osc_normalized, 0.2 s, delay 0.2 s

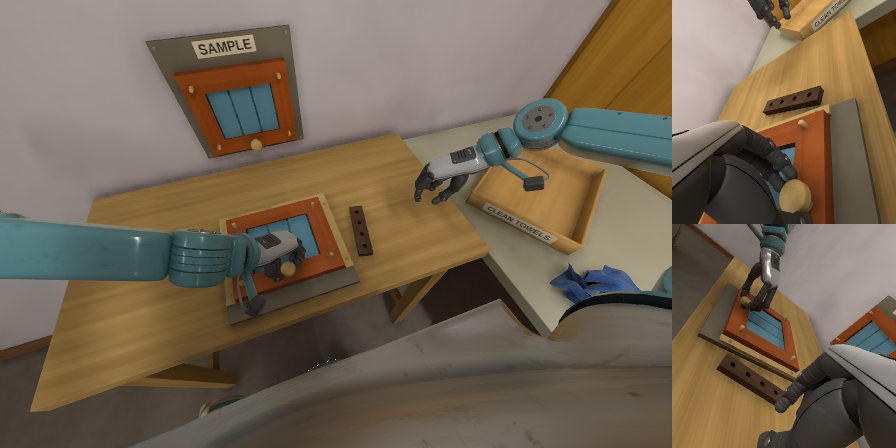R 390 -338 987, 6 13 -99, 41 90 14, 13, tips 15 27 125, 15 67 126, 6 43 74. L 362 3 922, -1 0 -100, -58 82 1, 32, tips 16 -23 125, 24 -70 125, 6 -70 125. Base. Camera 119 -23 1402, 54 -19 -82, -33 -94 0

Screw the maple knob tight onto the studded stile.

[0.000, 0.000, 0.000, 0.000, 0.000, 0.000, 0.73, 0.000, 0.000, 0.000, 0.000, 0.000, 0.000, 0.000, 0.000, 0.000, -0.005, -0.001, -0.001, -0.006, -0.008, 0.625, 0.11, 0.000, 0.000, 0.000, 0.000, 0.000, 0.000, 0.000, 0.000, 0.000, 0.000, 0.000, 0.000]
